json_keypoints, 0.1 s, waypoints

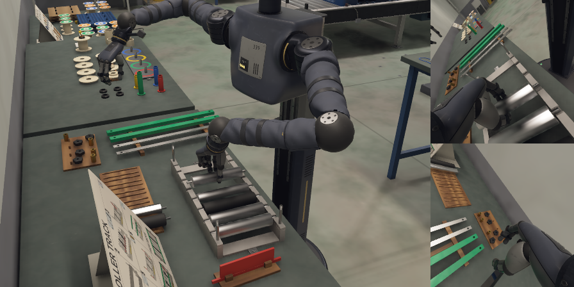R 418 -460 232, 0 0 -100, 97 26 0, 42, tips 15 18 125, 24 75 126, 6 75 126, -9 40 66, -21 39 60. L 353 125 76, 2 9 -100, 25 96 9, 32, tips 15 -23 124, 23 -70 126, 6 -70 125, -10 -42 56, -22 -41 51. Base. Camera 1006 1072 830, -49 -72 -49, -82 57 -2
{"right": {"points": [417.7, -460.0, 352.2, 388.3, -467.8, 232.1, 447.8, -451.8, 232.3], "thumb": [14.8, 18.5, 124.7], "index": [23.6, 74.7, 126.1], "middle": [5.9, 75.3, 125.6], "ring": [-9.5, 40.2, 65.6], "little": [-21.3, 39.3, 59.7]}, "left": {"points": [349.9, 114.5, 195.8, 359.2, 149.6, 78.5, 346.1, 99.8, 73.9], "thumb": [14.7, -23.1, 124.3], "index": [23.3, -69.7, 125.8], "middle": [6.0, -69.9, 125.2], "ring": [-9.7, -42.0, 56.0], "little": [-21.9, -41.5, 51.4]}, "base": [0.0, 0.0, 0.000]}

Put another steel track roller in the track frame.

{"right": {"points": [417.5, -459.4, 351.9, 387.9, -467.2, 231.8, 447.7, -451.2, 232.0], "thumb": [14.0, 18.5, 124.7], "index": [23.7, 75.5, 126.1], "middle": [5.9, 74.6, 125.6], "ring": [-9.5, 40.0, 64.8], "little": [-21.2, 39.3, 59.8]}, "left": {"points": [348.7, 114.5, 170.7, 356.3, 142.7, 52.8, 346.8, 106.8, 49.5], "thumb": [16.3, -33.7, 122.6], "index": [23.0, -64.7, 124.8], "middle": [6.6, -65.8, 124.1], "ring": [-9.8, -42.1, 55.6], "little": [-21.3, -40.7, 52.3]}, "base": [-0.6, 0.0, 0.000]}
